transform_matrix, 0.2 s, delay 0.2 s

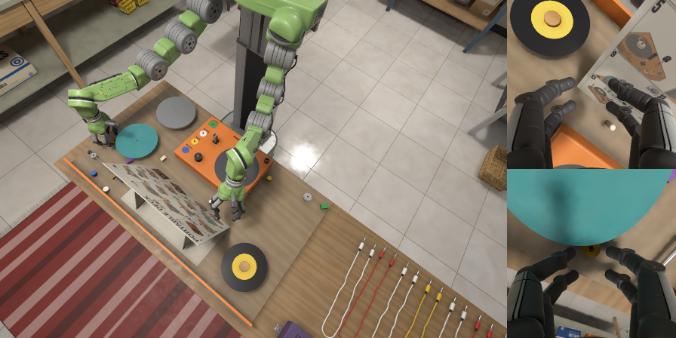R 705 -221 42, 0 0 -100, 87 50 0, 39, tips 18 -28 147, 18 27 147, -18 27 147, -18 -27 147. L 662 411 134, 47 17 -87, 60 -78 17, 42, tips 18 29 146, 18 -29 146, -18 -30 147, -18 30 147. Base. Camera 876 588 1114, -39 -20 -90, -61 78 10
right matrix: -0.500 0.866 -0.001 0.705 0.866 0.500 0.002 -0.221 0.002 0.000 -1.000 0.042; gripper: 0.039; thumb: 0.018 -0.028 0.147; index: 0.018 0.027 0.147; middle: -0.018 0.027 0.147; ring: -0.018 -0.027 0.147
left matrix: 0.650 0.600 0.466 0.662 0.598 -0.782 0.173 0.411 0.469 0.167 -0.867 0.134; gripper: 0.042; thumb: 0.018 0.029 0.146; index: 0.018 -0.029 0.146; middle: -0.018 -0.030 0.147; ring: -0.018 0.030 0.147
base: 0.000 0.000 0.000

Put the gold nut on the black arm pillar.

right matrix: -0.499 0.866 0.001 0.704 0.866 0.499 0.002 -0.221 0.001 0.002 -1.000 0.027; gripper: 0.038
left matrix: 0.650 0.600 0.467 0.661 0.598 -0.782 0.173 0.411 0.469 0.167 -0.867 0.134; ring: -0.018 0.030 0.146
